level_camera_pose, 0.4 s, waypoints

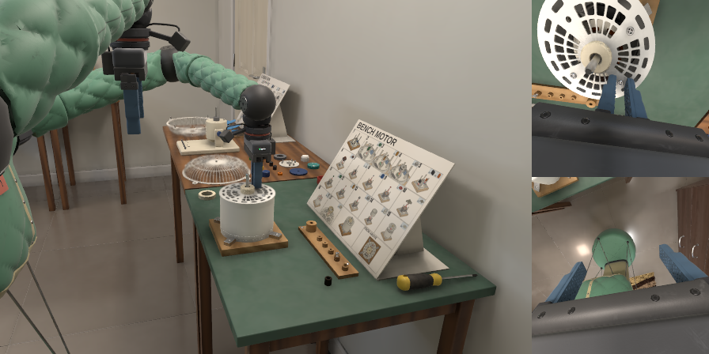R -224 171 732, 0 100 0, 22 0 -98, 110. L -14 402 1029, 0 100 0, -24 0 97, 14. Camera 540, 1 35 94, 100 -3 0
R444543433500600500522500402110 L496600507500600500476500597014

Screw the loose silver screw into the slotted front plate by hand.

L496600507500600500408500539014
